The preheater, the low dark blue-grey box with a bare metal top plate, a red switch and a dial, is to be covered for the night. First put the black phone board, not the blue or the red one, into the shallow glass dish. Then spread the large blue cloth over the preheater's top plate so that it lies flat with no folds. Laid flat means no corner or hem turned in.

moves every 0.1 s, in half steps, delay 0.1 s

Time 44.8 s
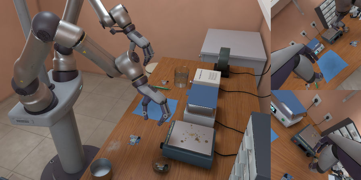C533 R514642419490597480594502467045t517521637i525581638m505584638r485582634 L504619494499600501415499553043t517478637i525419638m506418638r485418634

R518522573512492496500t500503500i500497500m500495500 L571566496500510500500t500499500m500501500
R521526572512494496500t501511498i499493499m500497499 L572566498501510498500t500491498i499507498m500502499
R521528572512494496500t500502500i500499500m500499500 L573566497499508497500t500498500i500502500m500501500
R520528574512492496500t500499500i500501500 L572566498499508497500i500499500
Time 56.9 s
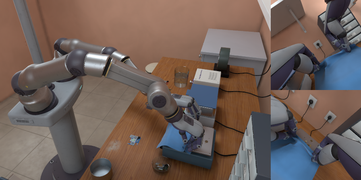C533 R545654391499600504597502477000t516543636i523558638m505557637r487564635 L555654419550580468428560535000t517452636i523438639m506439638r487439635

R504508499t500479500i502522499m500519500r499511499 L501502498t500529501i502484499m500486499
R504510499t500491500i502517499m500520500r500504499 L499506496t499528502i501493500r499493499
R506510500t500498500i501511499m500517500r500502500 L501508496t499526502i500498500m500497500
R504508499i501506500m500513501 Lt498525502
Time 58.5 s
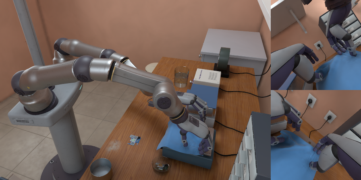C533 R549654390500600503597501477039t516523637i525581639m505577638r486581634 L558649419551580468428560534044t517480637i525420638m505420638r486420633

Rm500506502
Ri500501499 Lt497512500
Rm500506502 Lt497512500
Ri500499500m500507502 Lt497511500
Ri500498500 Lt497511500
R497514501501498503500i500497500m500508502 Lt497510500
R499500504502496501500
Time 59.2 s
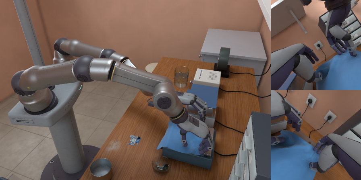C533 R549654390500600503597501477040t516523637i525581638m506579638r486581634 L557649419550580468427559535043t516479638i525420638m506420638r486420633

R500484506501494496500 Lt498509500
R513478517501492492500
R528480530500490487500m500497499 Lt498508500
R535488541500488487500m500495498 Lt498508500
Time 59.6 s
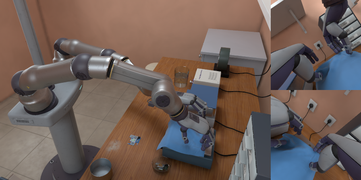C533 R552650394505600503598495483043t516523637i525580638m506585639r486581634 L557650419550580468427559535042t516479637i525420638m506420638r486420633

R537492542501488485500
R539494542501488485500m500497499 Lt498508500
R539492542499488485500 Lt498507500
R532502536500490487500
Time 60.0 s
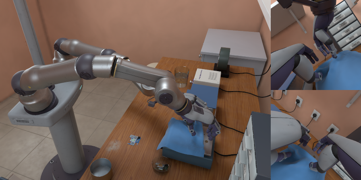C533 R561648403516599504599485492040t516523637i525580638m506580638r486581634 L557650419550580468427559535042t516478637i525420638m506420638r486420633

R524510525501494492500
R513512513499496496500
R504504506 Lt499507501
R500502500
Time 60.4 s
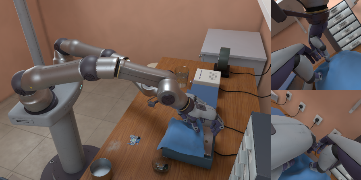C533 R564650406520598504598481496040t516523637i525580638m505580638r486581634 L557650418550580468427559535041t516478636i525420638m505420638r486420633

hold
hold
R503510499 Lt499507501
R503520499
R503524499 Lt500507501
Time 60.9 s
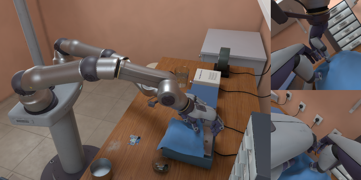C533 R564652406519598504598481495040t516523637i525580638m505580638r486581634 L557650419550580468427559535040t516477637i525420638m506420638r486420633

R503516499
R500514500
R500514500
hold
hold
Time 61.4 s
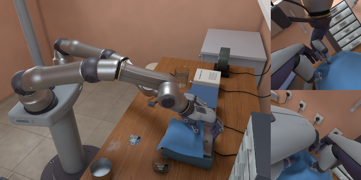C533 R564653406519598504598481495039t517524637i525579638m506580638r486581634 L557650419550580468428559535040t516477637i525420638m505420638r486420633

hold
R508512496501504498500 L500512500497502501500
R515510492499508496500t500498501 L502512501493502502500
R517510493498510493500 L502512501491500503500
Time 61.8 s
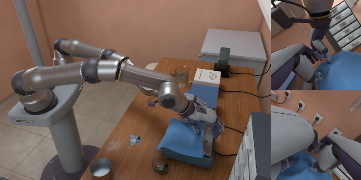C533 R566653405521598504598480492039t517524637i525579638m505580638r486581634 L558650419550580466427560534040t517477637i525420638m506420638r486420633

R515510492498510493500 L500512500490500505500
R515510492500508494500t499498500 L499506504491500503500
R515510492499508496500 L497496510492500504500
R515510492497508495500t499498500 L494488525t500507501
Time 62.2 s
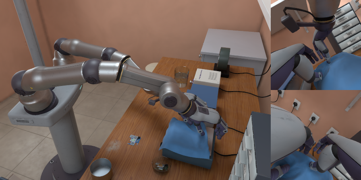C533 R569652404525597501596476486039t517524637i525579638m505580638r486581634 L557649420548579461425560529042t517479637i525420638m505420638r486420633

R515510492498508493500t498498500 L489484545
R516508490500508494500 L484480554501502503500t500499500
R516508490499508496500 L481478553506502506500t500495499
R513508492497508495500t499497501 L478468562512500508500t500494499
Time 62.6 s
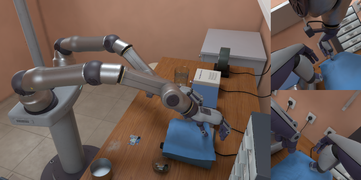C533 R572652402528596499594472481039t516524637i525579638m505580638r486581634 L554646430546580461424558530045t516481637i525420638m505420638r486420633

R511510493499508496500 L472460573514498509500
R511510493499508497500 L469454582515498511500
R513510494499506497500 L468454584517500512500t500499500
R510510495499504497500 L469456582517500512500
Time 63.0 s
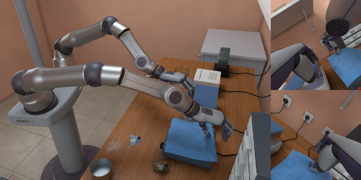C533 R574652401530595497593471476040t516523637i525579638m505580638r486581634 L547636448541586470421549535041t516478637i525420638m505420638r486420633

Rt500498500 L469456582515498511500
L468454584515498511500
R503510497 L469456580517498512500
L474466567513500511500
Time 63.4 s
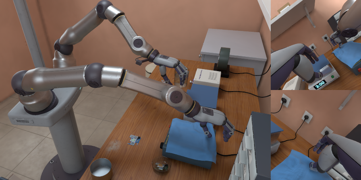C533 R574652401530595497592470476040t516523637i525579638m506580638r486581634 L540627466534592481417539539041t516477637i525420638m505420638r486420633

L479476552510500508500
L490488530507500504500
L496494511
Rt500498500
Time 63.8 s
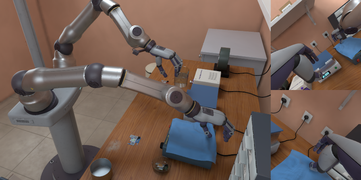C533 R574652401530595497592470476040t516523637i525579638m505580638r486581634 L537624473531594485416534541041t516477637i525420638m506420638r486420633

hold
R501506498t500496500i500502500m500502500r500502500 Lt500501500i500498500m500498500r500498500
R499486497t500489500i501507500m500507500r499507500 Lt500507500i501493500m500493500r499492500
R495458496t501481500i501512500m500513500r499512500 Lt500513500i501488500m500487500r499487500
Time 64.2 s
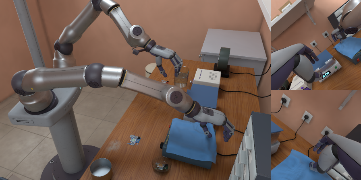C533 R574651401530595497592470476046t516520637i525582638m506583638r485583634 L537624473531594485416534541045t516479637i525417638m505417638r485417633

R475444487499500502500t501481500i501516500m500516500r499515500 Lt500516500i501485500m500484500r499484500
R449452477501500504500t500485500i502517500m500517500r498517500 Lt500517500i502483500m500483500r499484500
R430460469500500506500t500487500i502517500m500517500r498517500 Lt500517500i501485500m500483500r499483500
R417462464501500509500t500486499i502516499m500517500r498517500 Lt500516499i501488500m500483500r498483500
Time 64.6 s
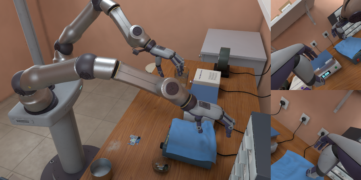C533 R564641396527596496593473476090t517498637i527604638m505604638r483604634 L537624473531594485416534541088t516501637i527397638m505396638r483396634

R409462464501500509500m500512500 Lt500512499i501488499
R404462460501500509500i501505499
R403466462501500511500i500502500r500502500
R403466462503500511500
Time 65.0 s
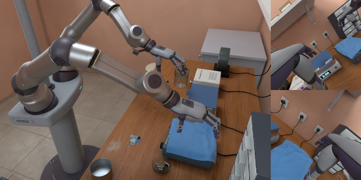C533 R544632388521598497595479475105t517488636i528614637m506616638r482615634 L537624473531594485416534541106t516512636i528385637m506385638r482384634

R404468464503500511500
R402468464501500511500
R405470462501500509500
R403468462501500509500
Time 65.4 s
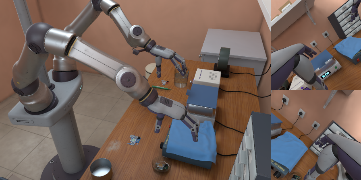C533 R523625379515599498596485475105t517488636i528615637m505616638r482616634 L537624473531594485416534541106t516512636i528385637m505385638r482384634

R405470462501500511500
R405468462501500511500
R413470465501500509500
R430476471502500507500
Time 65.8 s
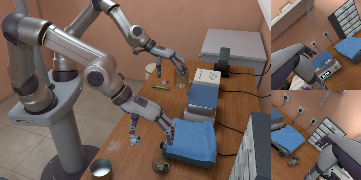C533 R503618371509600498596491475105t517488636i528615637m506616638r482616634 L537624473531594485416534541106t516512636i528385637m506385638r482384634

R454484481
R478492489
R494498498499500502500
hold
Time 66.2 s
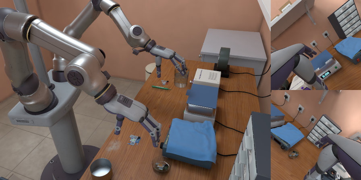C533 R497616368507600498596492475105t517488636i528615637m505616638r482616634 L537624473531594485416534541106t516512636i528385637m505385638r482384634

hold
R523508512t500508501i500496501m500496500r500496500
R546516526499502497500t500514501i499490501m500490500r501490500
R566524536497502495500t500514501i499487501m500488500r501489500
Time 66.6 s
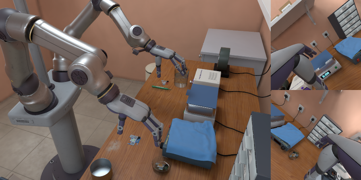C533 R501618371508600498596492474098t517496637i528610638m505611638r483611634 L537624473531594485415534541106t516512636i528385637m505385638r482384634

R574528543498502493500t500512500i499489500m500488500r501489500
R583532548498504493500t500511500i499491500m500488500r501489500
R581528548496504492500t500512500i499491500m500488500r501489500
R584528551497502491500t500512500i499491500m500488500r501489500
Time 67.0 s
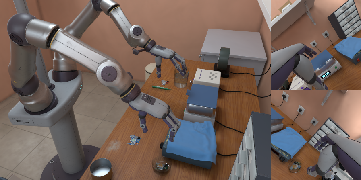C533 R518624381511599496595488472067t517511637i527596639m506595638r484596634 L537624473531594485416534541106t516512636i528385637m505385638r482384634

R583528548499502491500t500510500i499491500m500488500r501489500
R583528548499502491500t500508500i499491500m500489500r501488500
R583526548499502491500t500501500i499490500m500494500r500495500
R584528546499502491500t500502500m500496500r500495500
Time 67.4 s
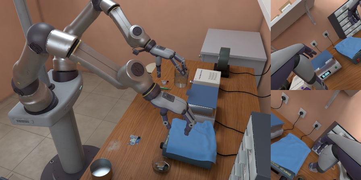C533 R536631392516598494594483471045t517521637i525584639m505581638r485583634 L537624473531594485416534541106t516512636i528385637m506385638r482384634

R584528546499504491500t500502499i500497499
R582526546497504491500t500510498i500495498m500496499
R583528548496502492500t499500500i500499500m500499500
R583528548498502493500t500498500m500501500
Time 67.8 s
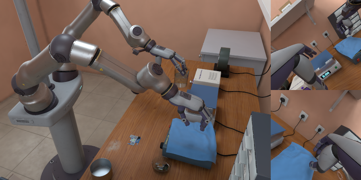C533 R554637402521597492592477469035t517527636i525578637m506578638r486581634 L537624473531594485416534541106t516512636i528385637m505385638r482384634

R579528547498502493500t500497501
R572532538498502493500
R561536531
R544538514499502496500
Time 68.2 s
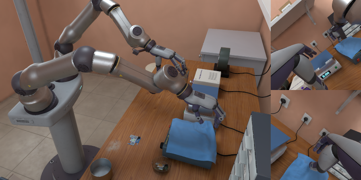C533 R569644411525596491591474468039t517523637i525579638m505580638r486580634 L537624473531594485416534541106t516512636i528385637m505385638r482384634

R527534502
R512522496
R506506500
hold
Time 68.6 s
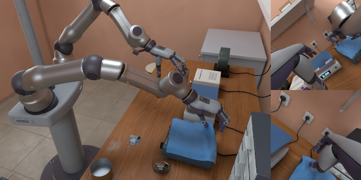C533 R573649412526596491591472468039t517524637i525579638m506580638r486580634 L537624473531594485416534541106t516512636i528385637m506385638r482384634

hold
R500500500
R501512498
R503524499
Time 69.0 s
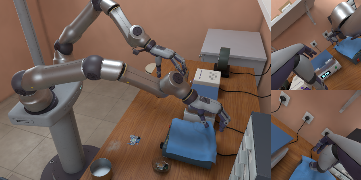C533 R573650411526596491591472468039t517524637i525579638m505580638r486580634 L537624473531594485416534541106t516512636i528385637m505385638r482384634

R503524499
R502516501
R500512500t500499500
hold
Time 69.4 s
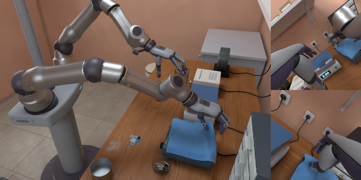C533 R573652412526596491591472468038t516525637i525579638m505580638r486580634 L537624473531594485416534541106t516512636i528385637m505385638r482384634

R501512498
hold
Rt500497501
hold
Rt500496501
R505510497
R510510495t500495501
R512512496t500496500
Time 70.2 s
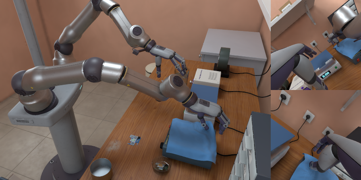C533 R574652411526596491591472468039t517524637i525579638m505580638r486580634 L537624473531594485416534541106t516512636i528385637m505385638r482384634

R512512496
R512512496
R513510494t499499500
R513510494
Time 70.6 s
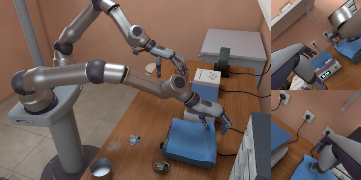C533 R576652410526596491591472468042t517521637i525579638m506580638r486580634 L537624473531594485416534541106t516512636i528385637m505385638r482384634

R512510496499500502500
Rt500500501
hold
R503510499498500499500t501501501
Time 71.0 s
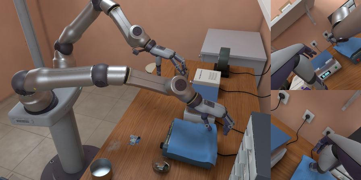C533 R577652410526596491591473468041t516522637i525579638m505580638r486580634 L537624473531594485416534541106t516512636i528385637m506385638r482384634

Rt500501500
hold
R503510499
hold
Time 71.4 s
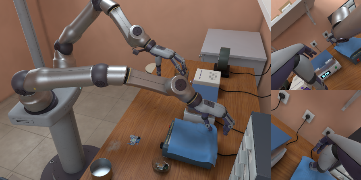C533 R577652410526596491591472468039t516524637i525579638m505580638r486580634 L537624473531594485416534541106t516512636i528385637m506385638r482384634

hold
R495494496
R487482489499498502500
R475480475
R463490465
